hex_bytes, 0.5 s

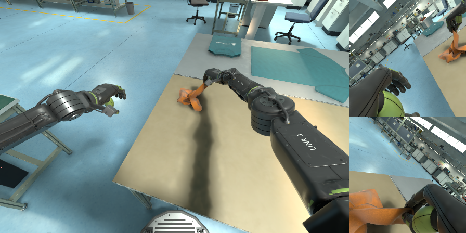R 179 523 678, -11 94 32, -31 -34 89, 0, tips 16 48 121, 20 58 126, 4 54 124, -13 50 122, -27 53 109. L -222 421 418, 8 94 33, -24 33 -91, 50, tips 15 -15 125, 21 -79 125, 4 -80 126, -13 -80 121, -27 -82 109. Base. Head 0 50. Camera 1439, 0 77 64, 100 0 0

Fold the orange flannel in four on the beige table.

7EA76870B7218307B0FFF8008008008008008008008008008008008008008008008077FF7FD8008008007B3800800800800800800800800800800800800800800800800800800800800
